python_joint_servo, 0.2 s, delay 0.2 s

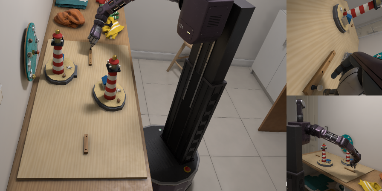R joints 23 73 -63 60 158 -44 -145, 393 -471 70, 41 -12 -91, 31 95 1, 14, tips 12 21 105, 13 57 105, 5 36 62, -8 34 55, -18 33 50. Torso joints 799. Base. Camera 966 976 1032, -44 -63 -64, -88 45 17
arm.servo_j([0.394, 1.275, -1.101, 1.054, 2.757, -0.762, -2.538])
arm.gripper.move(0.014)
arm.move_thumb(0.012, 0.021, 0.105)
arm.move_index(0.013, 0.057, 0.105)
arm.move_middle(0.005, 0.036, 0.062)
arm.move_ring(-0.008, 0.034, 0.055)
arm.move_little(-0.018, 0.033, 0.050)
torso.move(0.799)
base.move(0.000, 0.000, 0.000)

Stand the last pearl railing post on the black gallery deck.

arm.servo_j([0.356, 1.248, -1.042, 0.989, 2.741, -0.802, -2.575])
arm.gripper.move(0.013)
arm.move_thumb(0.013, 0.021, 0.105)
arm.move_middle(0.005, 0.037, 0.063)
arm.move_little(-0.017, 0.032, 0.050)
torso.move(0.800)
